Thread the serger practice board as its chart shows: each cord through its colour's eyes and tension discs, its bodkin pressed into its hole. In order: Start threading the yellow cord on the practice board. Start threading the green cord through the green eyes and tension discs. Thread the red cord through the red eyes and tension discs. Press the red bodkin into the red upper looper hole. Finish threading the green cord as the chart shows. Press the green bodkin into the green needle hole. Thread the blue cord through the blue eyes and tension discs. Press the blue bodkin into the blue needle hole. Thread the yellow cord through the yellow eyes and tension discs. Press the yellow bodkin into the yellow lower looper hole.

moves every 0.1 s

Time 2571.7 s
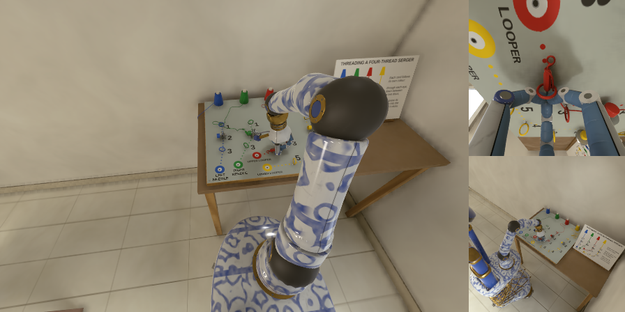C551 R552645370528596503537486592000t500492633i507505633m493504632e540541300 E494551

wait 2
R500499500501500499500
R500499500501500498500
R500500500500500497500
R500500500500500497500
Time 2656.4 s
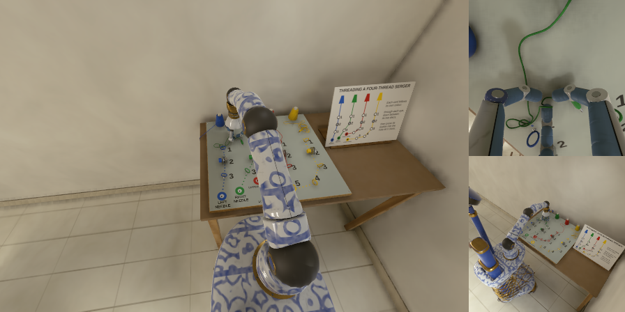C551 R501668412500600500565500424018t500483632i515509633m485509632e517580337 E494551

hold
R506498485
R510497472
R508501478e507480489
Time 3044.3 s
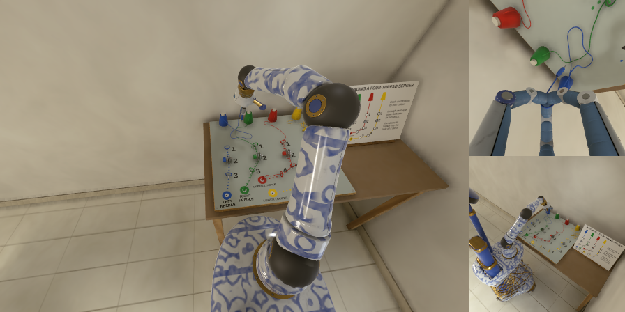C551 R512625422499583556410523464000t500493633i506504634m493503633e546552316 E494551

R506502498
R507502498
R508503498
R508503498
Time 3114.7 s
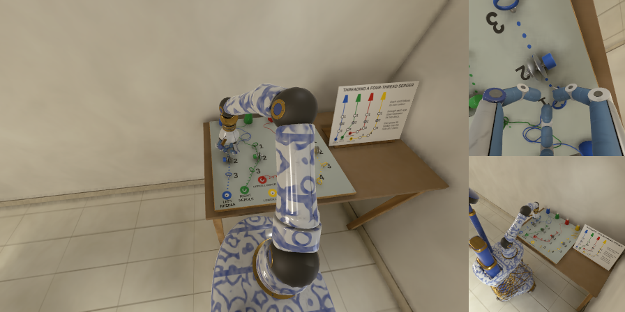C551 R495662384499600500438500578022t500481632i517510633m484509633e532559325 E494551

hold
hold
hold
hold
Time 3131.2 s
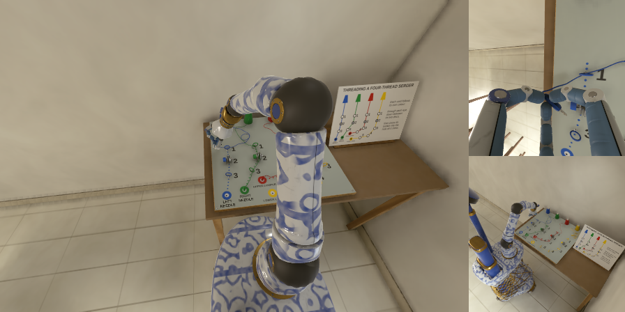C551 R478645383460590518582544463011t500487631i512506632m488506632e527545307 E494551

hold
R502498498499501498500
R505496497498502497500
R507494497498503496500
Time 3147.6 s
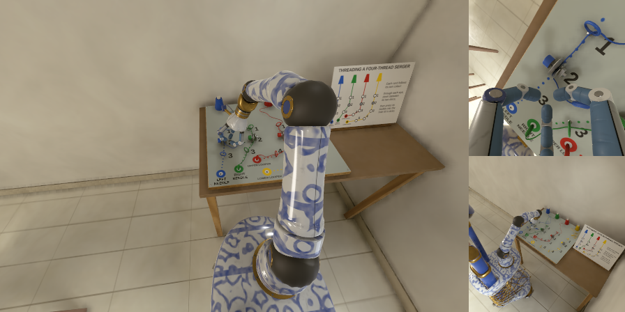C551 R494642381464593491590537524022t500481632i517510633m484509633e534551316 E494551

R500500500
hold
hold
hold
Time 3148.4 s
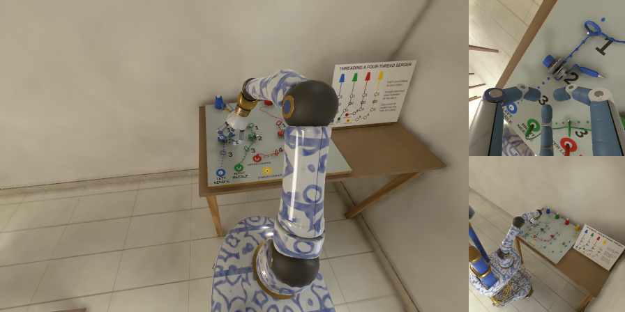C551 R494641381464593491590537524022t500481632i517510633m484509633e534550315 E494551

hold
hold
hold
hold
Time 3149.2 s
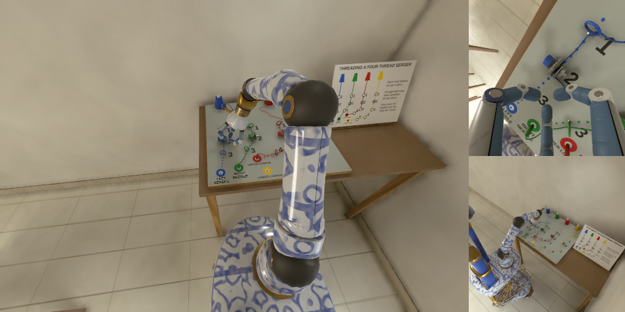C551 R494641381464593491590537524022t500481632i517510633m484509633e534550315 E494551

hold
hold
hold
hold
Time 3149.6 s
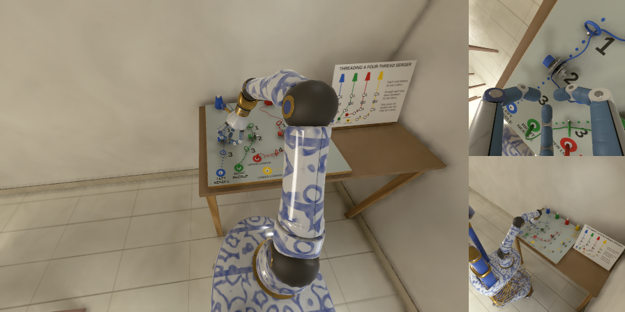C551 R494641381464593491590537524022t500481632i517510633m484509633e534550315 E494551

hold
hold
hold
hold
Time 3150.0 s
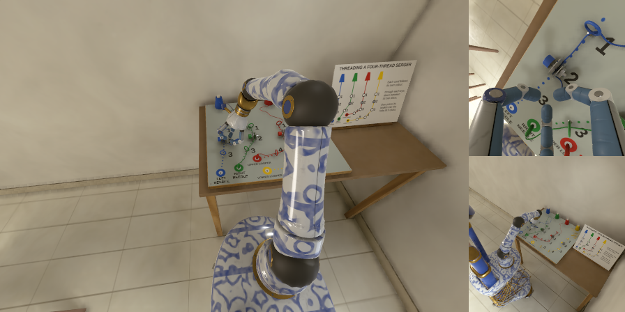C551 R494641381464593491590537524022t500481632i517510633m484509633e534550315 E494551

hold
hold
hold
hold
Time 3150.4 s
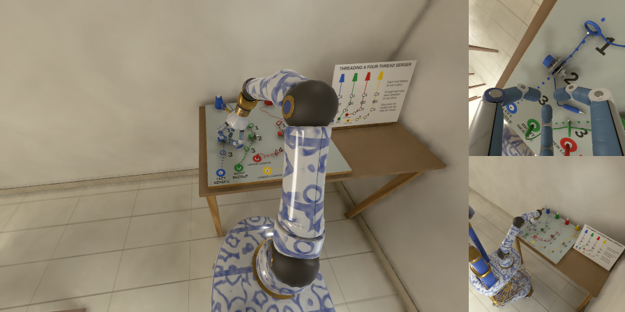C551 R494641381464593491590537524022t500481632i517510633m484509633e534550315 E494551

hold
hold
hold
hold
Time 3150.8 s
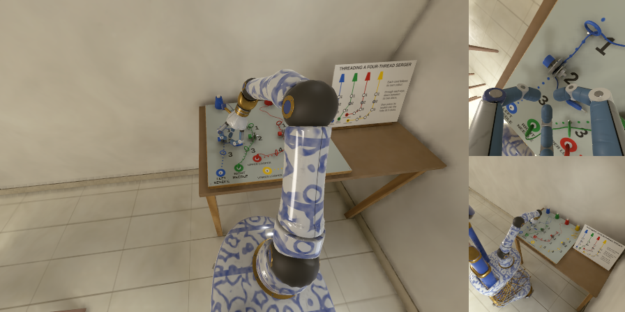C551 R494641381464593491590537524022t500481632i517510633m484509633e534550315 E494551

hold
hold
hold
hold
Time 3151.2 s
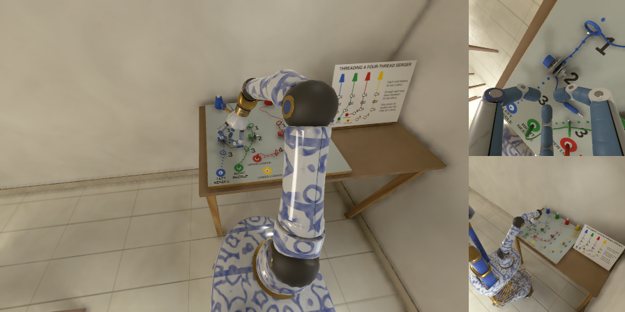C551 R494641381464593491590537524022t500481632i517510633m484509633e534550315 E494551

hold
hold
R503499500503493498500t500503500i497498500m503498500
R506499501506487497500t500505500i496497500m504498500
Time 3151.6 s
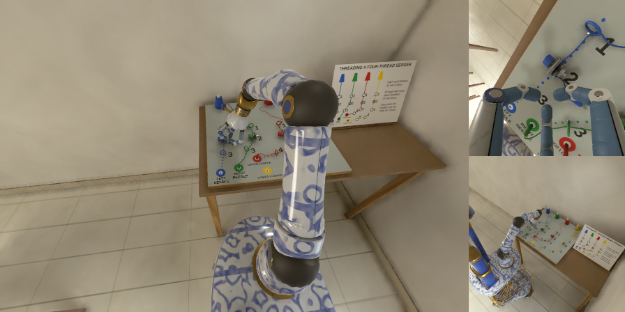C551 R494641381465593491589536528021t500481632i517510633m484509633e534550315 E494551

R506500501507484496500t500501499i499499499m502499499
R506502501507484496500t500501499i498499498m503499498
R506503501507483495500t500499500i499500500m501499500
R507504500507483495500t500501500i497499500m502499500
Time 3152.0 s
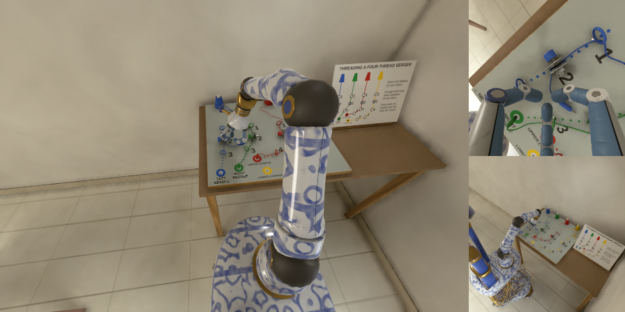C551 R497642382473596493581526553015t500484632i514508631m488507632e534550314 E494551

R507504500506483495500i498499500m501499500
R507504501505483495500m501499499
R506505501505483495500m501500500
R506505501505483495500t500501500i499499500m501499500
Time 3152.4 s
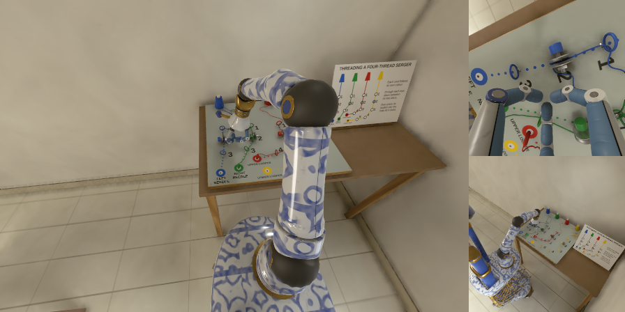C551 R501644382482598495565516574013t500485632i512507632m489506632e534550314 E494551

R506505501505483495500m501499500
R507505501504483495500t500501501i501500501m499501501
R507505500504483495500m498501501
R506505500503484495500
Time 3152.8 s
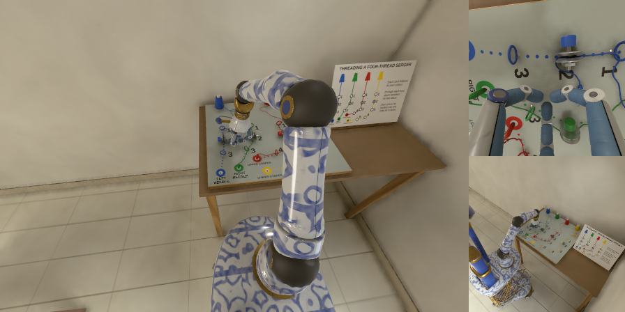C551 R504646383490599498544506589012t500486633i512507632m489507632e533550314 E494551

R503503501502490496500
hold
hold
R500499499500500500500
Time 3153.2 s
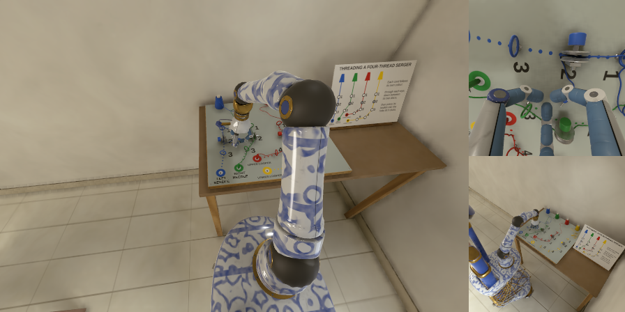C551 R505647383493600499536503593013t500486633i513507632m487507633e533550314 E494551

hold
R500500500
hold
hold
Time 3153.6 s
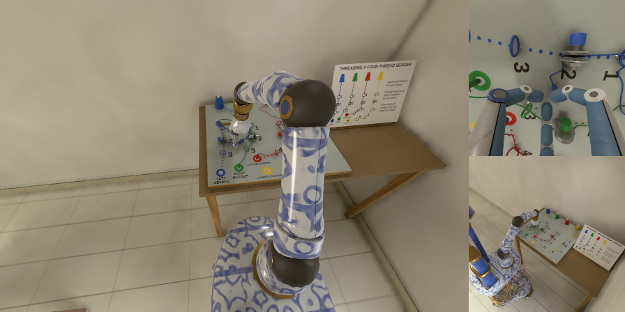C551 R505647383493600499536504593013t500486633i513507632m487507633e533550314 E494551

hold
hold
hold
hold
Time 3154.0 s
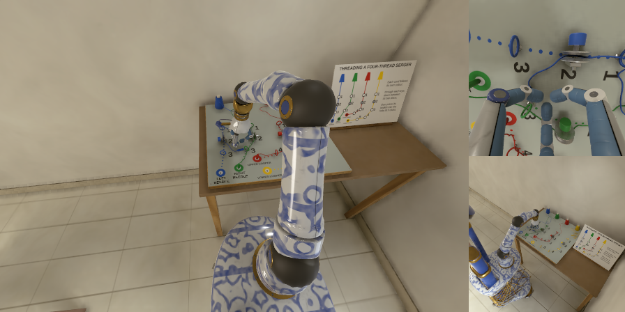C551 R505647383493600499536504593013t500486633i513507632m487507633e533550314 E494551

hold
hold
hold
hold
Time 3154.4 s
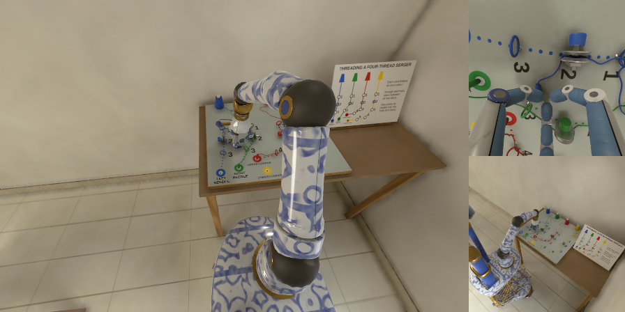C551 R505647383493600499536504593013t500486633i513507632m487507633e533550314 E494551

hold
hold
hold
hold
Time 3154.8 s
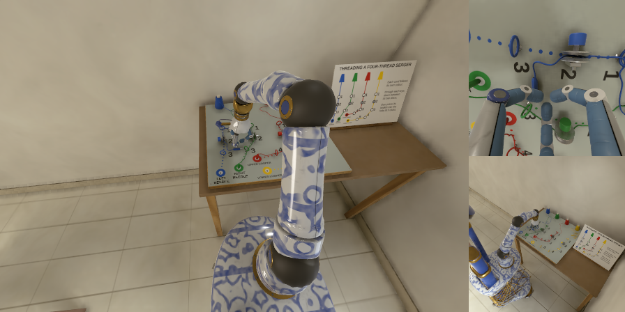C551 R505647383493600499536504593013t500486633i513507632m487507633e533550314 E494551

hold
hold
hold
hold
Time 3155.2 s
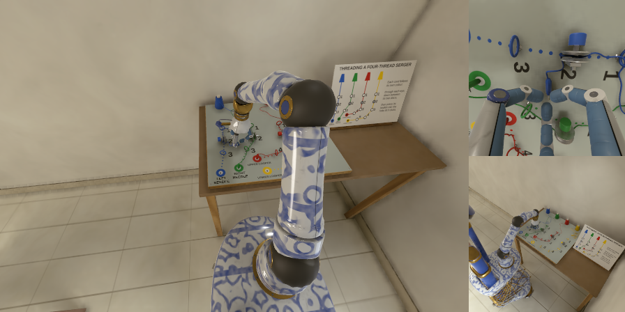C551 R505647383493600499536504593013t500486633i513507632m487507633e533550314 E494551

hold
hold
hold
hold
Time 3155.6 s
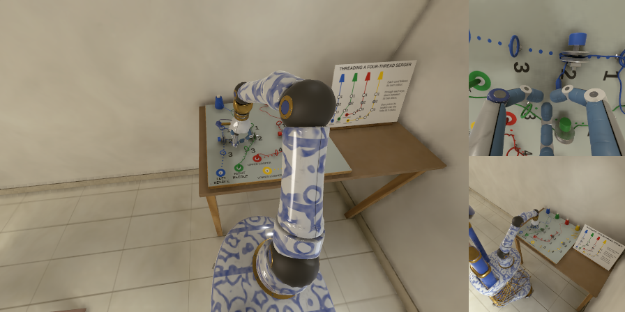C551 R505647383493600499536504593013t500486633i513507632m487507633e533550314 E494551

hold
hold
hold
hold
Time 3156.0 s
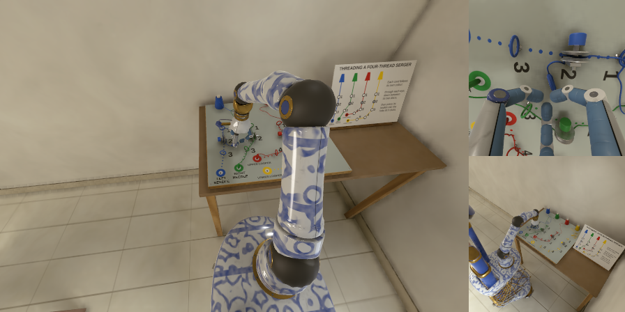C551 R505647383493600499536504593013t500486633i513507632m487507633e533550314 E494551

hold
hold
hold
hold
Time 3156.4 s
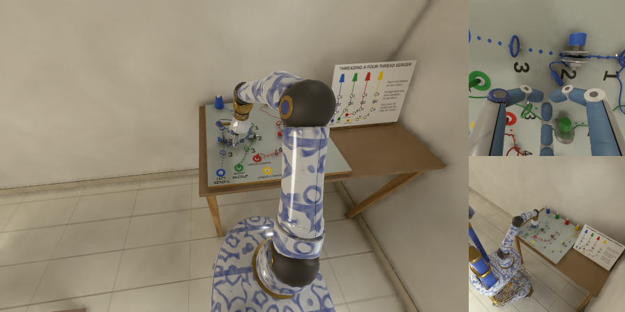C551 R505647383493600499536504593013t500486633i513507632m487507633e533550314 E494551

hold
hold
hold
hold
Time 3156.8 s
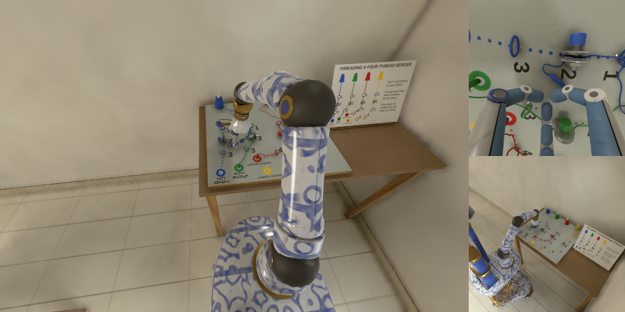C551 R505647383493600499536504593013t500486633i513507632m487507633e533550314 E494551

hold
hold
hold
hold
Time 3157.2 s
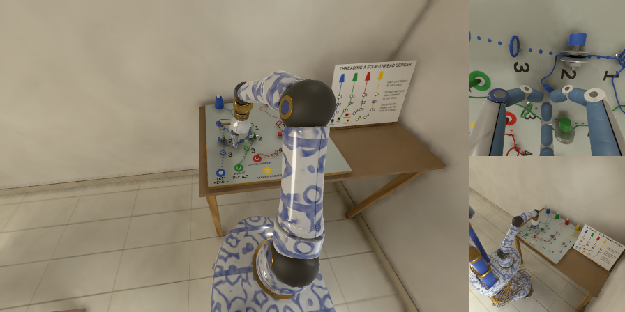C551 R505647383493600499536504593013t500486633i513507632m487507633e533550314 E494551

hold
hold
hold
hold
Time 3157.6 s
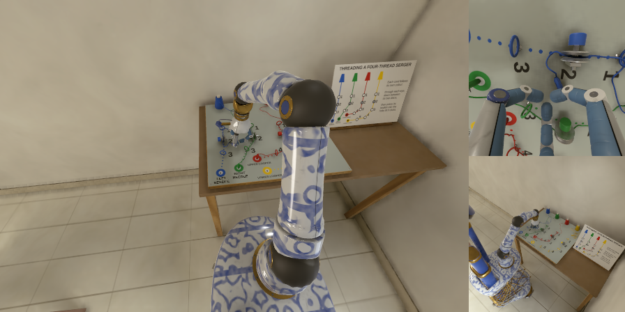C551 R505647383493600499536504593013t500486633i513507632m487507633e533550314 E494551

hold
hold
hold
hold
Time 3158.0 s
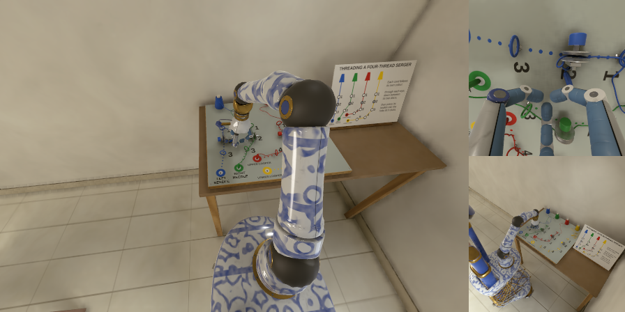C551 R505647383493600499536504593013t500486633i513507632m487507633e533550314 E494551

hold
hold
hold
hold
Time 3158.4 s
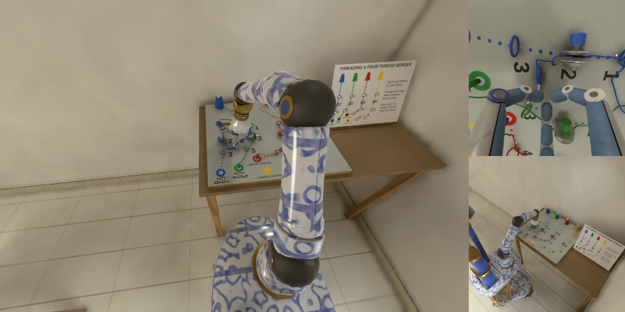C551 R505647383493600499536504593013t500486633i513507632m487507633e533550314 E494551

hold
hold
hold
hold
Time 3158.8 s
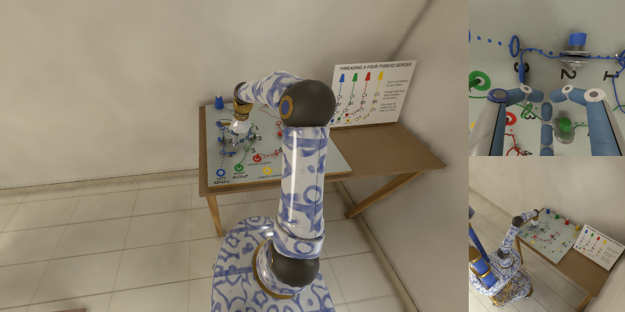C551 R505647383493600499536504593013t500486633i513507632m487507633e533550314 E494551

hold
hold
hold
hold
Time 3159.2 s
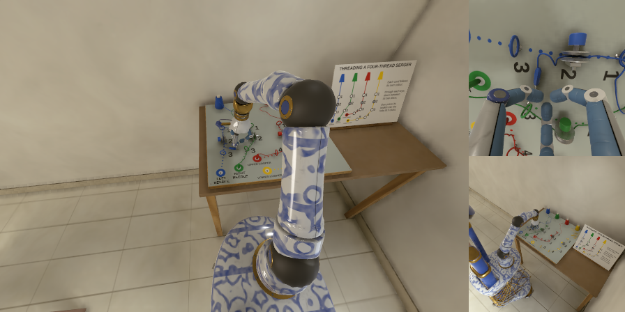C551 R505647383493600499536504593013t500486633i513507632m487507633e533550314 E494551

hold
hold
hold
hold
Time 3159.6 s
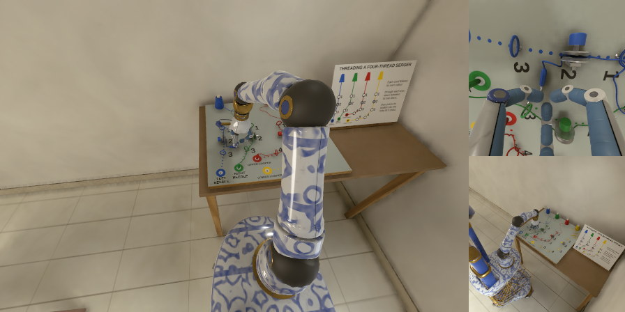C551 R505647383493600499536504593013t500486633i513507632m487507633e533550314 E494551

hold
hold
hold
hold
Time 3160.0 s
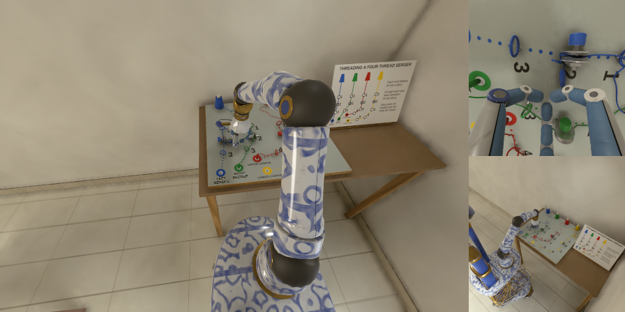C551 R505647383493600499536504593013t500486633i513507632m487507633e533550314 E494551

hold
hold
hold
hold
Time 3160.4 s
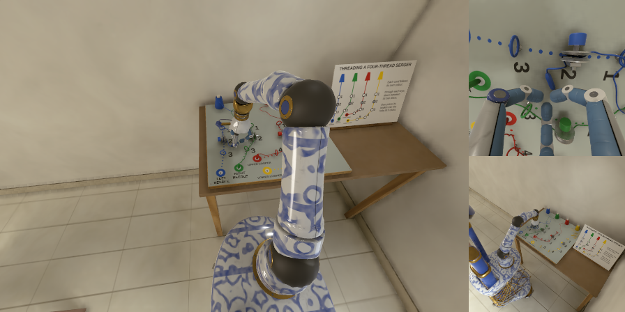C551 R505647383493600499536504593013t500486633i513507632m487507633e533550314 E494551

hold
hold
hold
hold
